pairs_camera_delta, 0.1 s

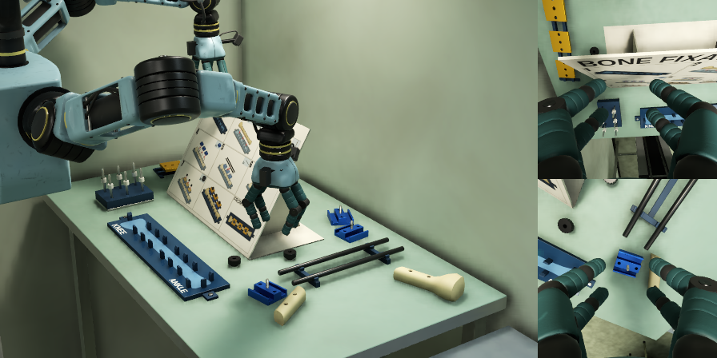R 13 81 1552, 1 93 37, 90 16 -41, 44, tips 19 -30 131, 19 30 131, -19 30 131, -19 -30 131. L -141 -212 1941, 3 93 38, 46 32 -83, 44, tips 19 30 131, 19 -30 131, -19 -30 131, -19 30 131. Base. Camera 795, 0 -93 -37

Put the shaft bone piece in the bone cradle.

R: position x=+0 y=+0 z=+0 rotation rx=+0.0 ry=+0.0 rz=+0.0 grip=-1 thumb thumb_x=+0 thumb_y=+0 thumb_z=-1 index index_x=+0 index_y=+0 index_z=+0 middle middle_x=+0 middle_y=+0 middle_z=+0 ring ring_x=+0 ring_y=+0 ring_z=+0 | L: position x=-1 y=+17 z=-44 rotation rx=+0.1 ry=+17.2 rz=+1.0 grip=+1 thumb thumb_x=+0 thumb_y=+0 thumb_z=-1 index index_x=+0 index_y=+0 index_z=+0 middle middle_x=+0 middle_y=+0 middle_z=+0 ring ring_x=+0 ring_y=+0 ring_z=+0
